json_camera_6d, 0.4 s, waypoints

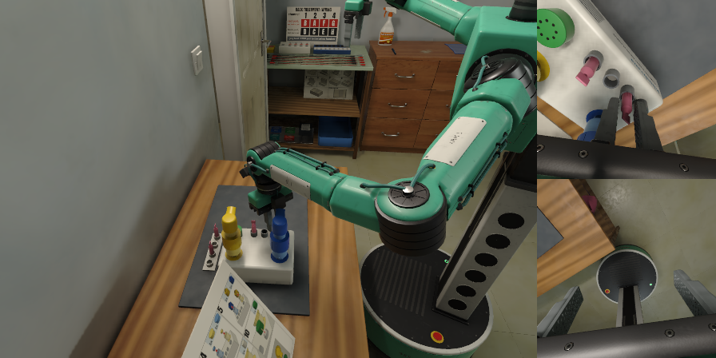R 286 -476 1066, 2 79 62, 48 -55 68, 110. L 17 128 870, 12 86 50, 82 -37 44, 19. Base. Camera 764, -2 -79 -62
{"right": {"position": [0.286, -0.476, 1.066], "rotation": [-0.877, -0.279, 0.390, 0.479, -0.551, 0.683], "gripper": 0.110}, "left": {"position": [0.017, 0.128, 0.870], "rotation": [-0.561, -0.352, 0.749, 0.819, -0.369, 0.440], "gripper": 0.019}, "base": [0.000, 0.000, 0.000]}

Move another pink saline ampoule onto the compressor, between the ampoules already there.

{"right": {"position": [0.286, -0.476, 1.066], "rotation": [-0.877, -0.280, 0.390, 0.479, -0.550, 0.684], "gripper": 0.110}, "left": {"position": [0.008, 0.094, 0.847], "rotation": [-0.525, -0.374, 0.764, 0.843, -0.351, 0.408], "gripper": 0.019}, "base": [0.000, 0.000, 0.000]}
